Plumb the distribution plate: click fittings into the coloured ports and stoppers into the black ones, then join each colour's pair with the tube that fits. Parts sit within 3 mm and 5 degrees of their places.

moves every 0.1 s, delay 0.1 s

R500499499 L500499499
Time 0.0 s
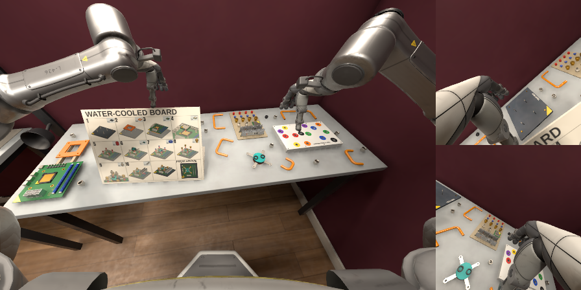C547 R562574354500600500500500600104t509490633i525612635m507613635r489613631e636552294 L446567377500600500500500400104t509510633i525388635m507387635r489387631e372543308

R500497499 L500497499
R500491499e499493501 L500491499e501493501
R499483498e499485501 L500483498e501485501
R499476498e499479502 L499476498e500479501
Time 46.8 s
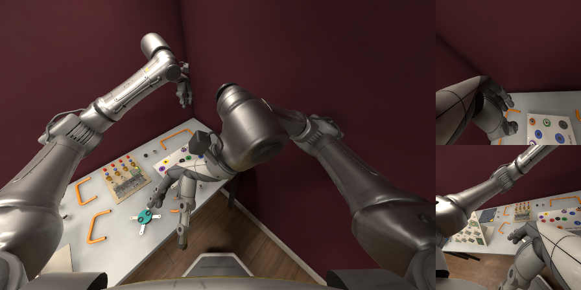C547 R474575273461560430438539568104t509490633i526612635m506613635r489543571e575575330 L465585396502599484479485403029t515472634i526427636m507427636r489457571e399569324

hold
hold
B500501500
B498504502
B494510506
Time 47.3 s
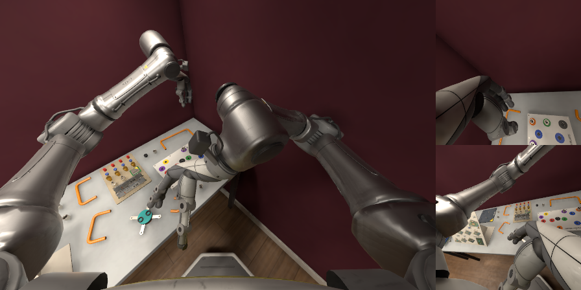C547 R474575273461560430438539568104t509490633i526612635m506613635r489543571e575575330 L465585396502599484478485404029t515472634i526427636m507427636r489457571e399568324

B490517509
B487523512
B483528515
L498499498500500500500 B480533518
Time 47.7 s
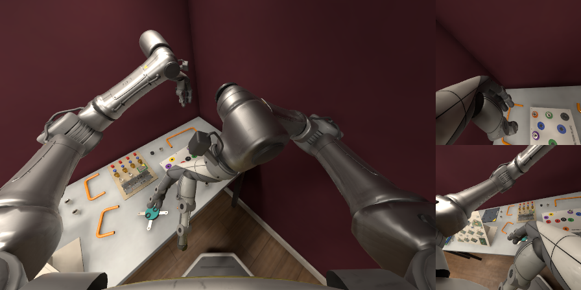C547 R474575272461560430437539568104t509490633i526612635m506613635r489543571e572575329 L464585396502599484478485404029t515472634i526427636m507427636r489457571e396568322

B477539521
B474543523
B471547525
L498499498 B469551528
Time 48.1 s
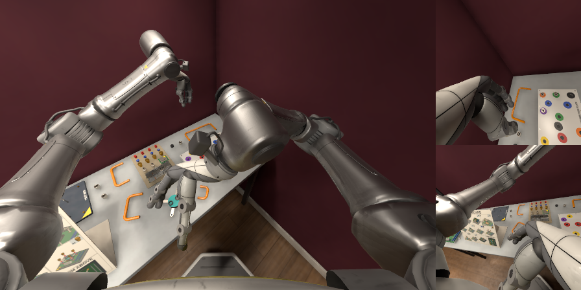C547 R474575272461560430437539568104t509490633i526612635m506613635r489543571e570575328 L465585396502599484478485404029t515472634i526427636m507427636r489457571e395568321

B467554530
B465557531
B464559532
B463560533
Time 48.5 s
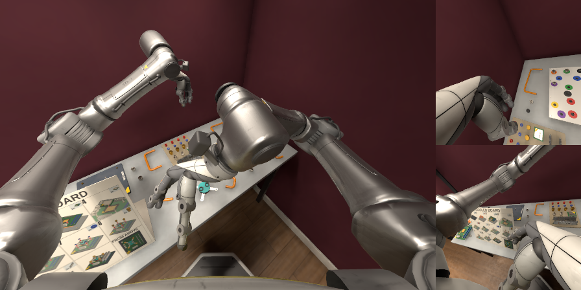C547 R474575272461560430438539568104t509490633i526612635m506613635r489543571e575575329 L465585396502599484478485404029t515472634i526427636m507427636r489457571e399568324

B462562533
B463562533
B462562534
B463560533
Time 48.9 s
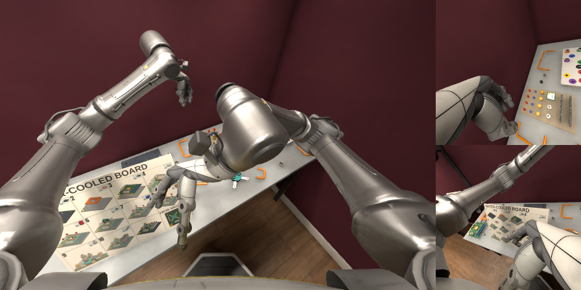C547 R474575272461560430438539568104t509490633i526612635m506613635r489543571e575575330 L465585396502599484478485404029t515472634i526427636m507427636r489457571e399568324

B463560533
B465558531
B466555530
B468552528
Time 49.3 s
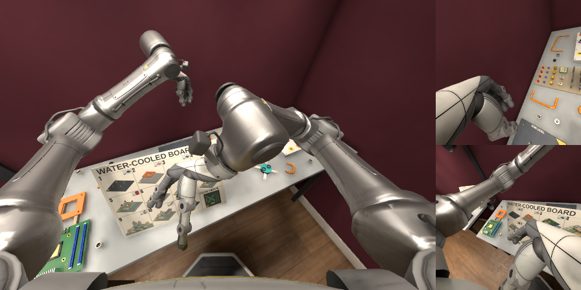C547 R474575273461560430438539568104t509490633i526612635m506613635r489543571e575575330 L465585396502599484478485404029t515472634i526427636m507427636r489457571e400568324

B471548526
B473544524
B476540522
B479536519
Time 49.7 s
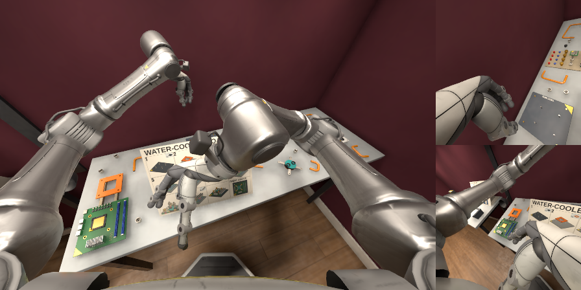C547 R474575273461560430438539568104t509490633i526612635m506613635r489543571e576575330 L465585396502599484478485404029t515472634i526427636m507427636r489457571e400568324

B482530516
B486524513
B490518510
B493512507
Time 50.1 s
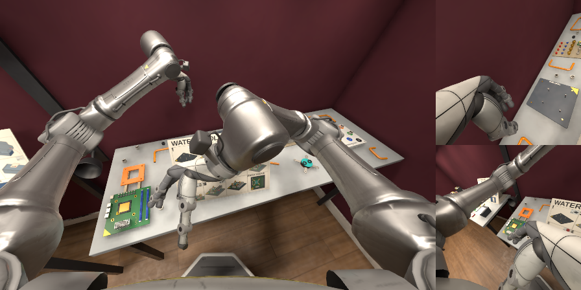C547 R474575273461560430438539568104t509490633i526612635m506613635r489543571e576575330 L465585396502599484478485404029t515472634i526427636m507427636r489457571e401568325

B496506504
hold
hold
hold
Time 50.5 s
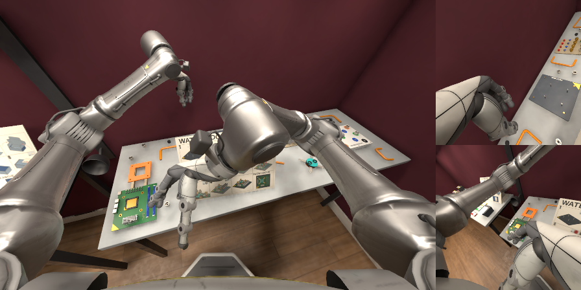C547 R474575273461560430438539568104t509490633i526612635m506613635r489543571e576575330 L465585396502599484478485404029t515472634i526427636m507427636r489457571e400568324

hold
hold
hold
hold
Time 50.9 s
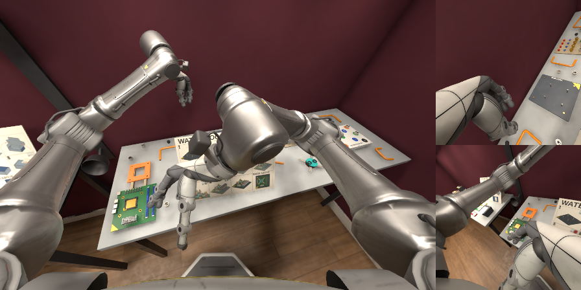C547 R474575273461560430438539568104t509490633i526612635m506613635r489543571e575575330 L465585396502599484478485404029t515472634i526427636m507427636r489457571e399568324

R501500500t500501500i500499500m500499500
R497506503503498500500
R493514507506496499500t500503500i500498500m500498500
R489522511509494498500t501506500i500495500m500495500
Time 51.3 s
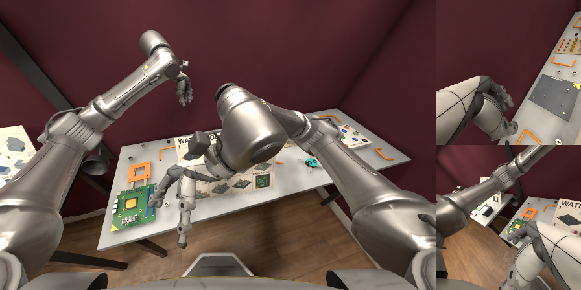C547 R473576273462561431437538568104t509491633i526611635m506612635r489543571e575575330 L465585396502599484478485404029t515472634i526427636m507427636r489457571e399568324

R486527515511493498500t501509500i500492500m500492500
R484530517513493498500t502510500i500491500m500491500
R484532518513492498500t502510500i500491500m500490500
R484533518514492498500t502510500i500490500m500490500
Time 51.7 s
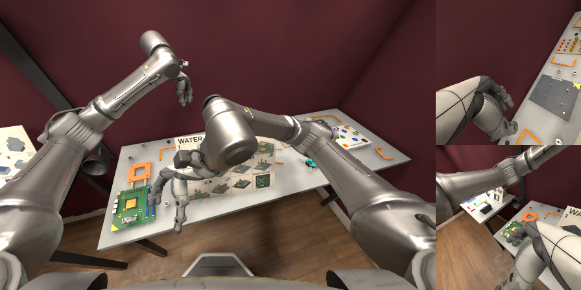C547 R468588280471572437431530566086t510501633i526602635m506604635r489543571e572578329 L465585396502599484478485404029t515472634i526427636m507427636r489457571e399568324

R484533518514492498500t502510501i500490500m500489500
R484533518514492498500t502510501i500489500m500489500
R483533519514491498500t502511500i500490500m500489500
R483533518514491499500t502509500i500489500m500490500
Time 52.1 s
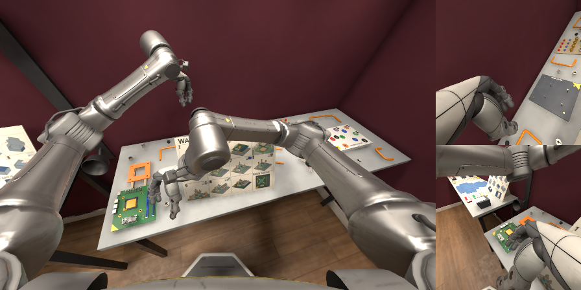C547 R461603289481584450423520561059t512514634i526589635m506590635r489543571e568579329 L465585396502599484478485404029t515472634i526427636m507427636r489457571e399568324

R484533518514492499500t501509500i500490500m500490500
R485533518514492498500t500503500i500495500m500495500e488505499
R484533517514492498500t500502500i500496500m500495500e486507498
R484533517514492499500t500499500i500499500m500499500
